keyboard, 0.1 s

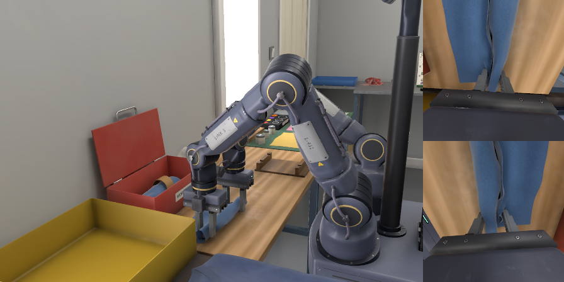R 54 545 1129, 0 100 0, -89 0 46, 41. L -34 537 966, 0 100 0, 89 0 -46, 27. Camera 560, -1 28 96, 100 4 0

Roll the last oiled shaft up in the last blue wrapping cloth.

R> s1 x10
